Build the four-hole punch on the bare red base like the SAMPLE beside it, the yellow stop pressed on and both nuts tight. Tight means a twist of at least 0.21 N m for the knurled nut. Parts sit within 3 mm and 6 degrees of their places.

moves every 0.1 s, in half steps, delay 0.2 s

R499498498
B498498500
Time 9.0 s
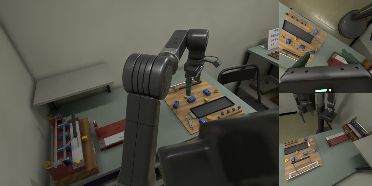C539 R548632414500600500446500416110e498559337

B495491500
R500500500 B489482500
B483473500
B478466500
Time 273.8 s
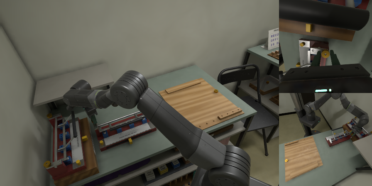C539 R414684420500600500444500583036e482590366

hold
hold
R502484499
R502472499
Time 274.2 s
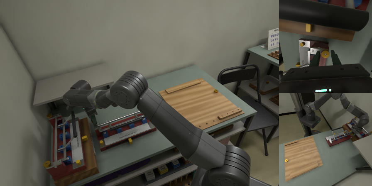C539 R414684420500600500443500582036e481590366

R502462499
R502464499
R501476498
hold
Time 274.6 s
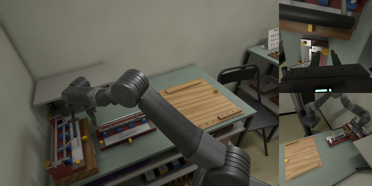C539 R414678420500600500443500582036e483589366

hold
R502498501
R504494501
R513480504
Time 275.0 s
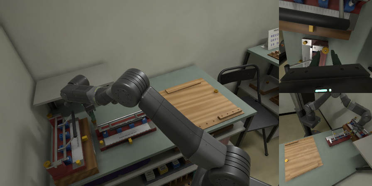C539 R414677420500600500443500582036e483588365

R527464508
R553468518
R581484528500498500504
R604500537
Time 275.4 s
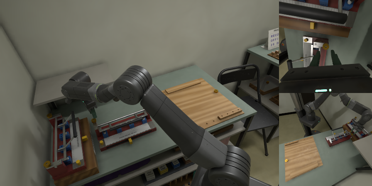C539 R418672421500600500443500582036e485585365

R617508543
R620512544500498500500
R622512545
R621512542
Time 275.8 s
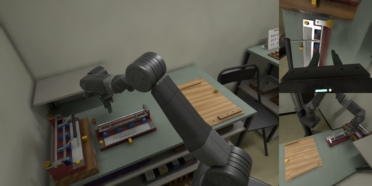C539 R440673430500600500443500582040e497576368

R621512542500498500500
R621512542
R621514542501498498500
R620512544501498498500
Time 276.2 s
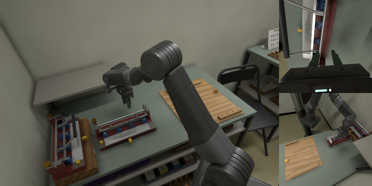C539 R466676439499600500441500581040e509569373

R620512544501496498500
R621512542
R619512542500498500500
R619512542500498500500
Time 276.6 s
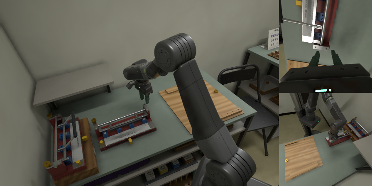C539 R492679449500600500439500580040e520567379

R621514542
R621514542501498498500
R619512542
R619512542502496501500
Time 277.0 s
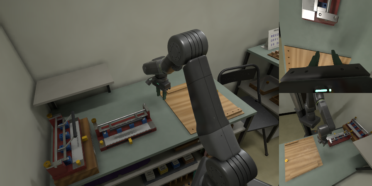C539 R517682459500600499438500579040e531567386

R621512542
R621512542501498498500
R619512542501498498500
R619512542
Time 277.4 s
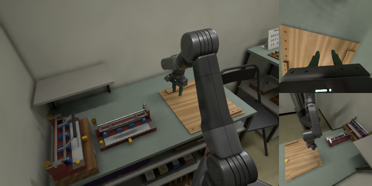C539 R543685469499600500437499577040e543569394

R619512542500498500500
R619514542
R619514542501498498500
R621512542
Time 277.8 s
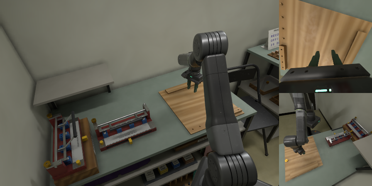C539 R569688478499600500435500576040e555575402

R619512542501498498500
R615516541502498501500
R608522538502498501500
R591532531
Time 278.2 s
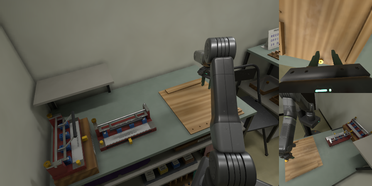C539 R594691488500600499434500576040e568585410

R568540523
R540540514
R517536505
R504520501
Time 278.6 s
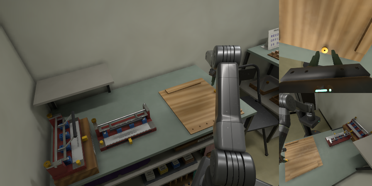C539 R612699494499600500434500575040e579597417

hold
R499498498
hold
R501500498500498500500
R499506498500488500500
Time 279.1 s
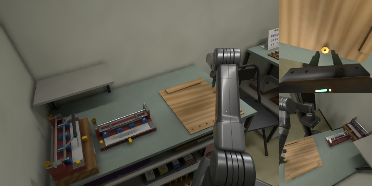C539 R613702495500600500434500575040e581601419

R499514496500478500500
R497520495500476500500
R499522496500480500500
R499522496
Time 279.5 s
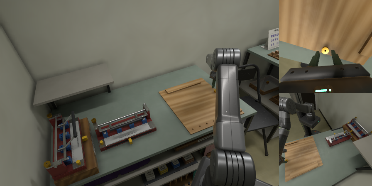C539 R613704495500600500428500569040e581602419

R501518498
hold
hold
R499498498500500500460
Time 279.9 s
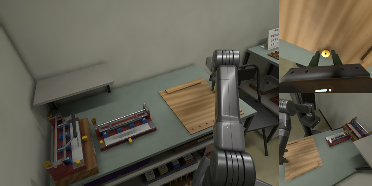C539 R613709494500600500422500563040e581604420

hold
hold
hold
hold
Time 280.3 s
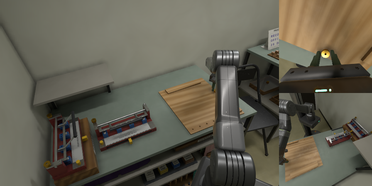C539 R613709494500600500422500563026e581604421

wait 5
R497498497
hold
hold
hold
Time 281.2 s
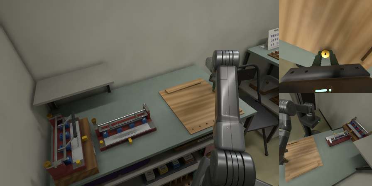C539 R613709494500600500422500563025e581604421

R491476495501498498500
R478454489501494498500
R447446480500480500500
R419456470499464502500
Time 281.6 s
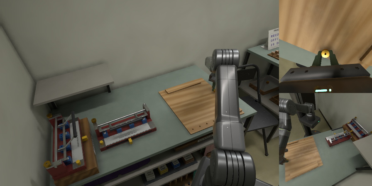C539 R612706494500600500421500562025e580603420

R396462463500450500500
R383466457500440500500
R382470456500434500500
R388472456499432502500
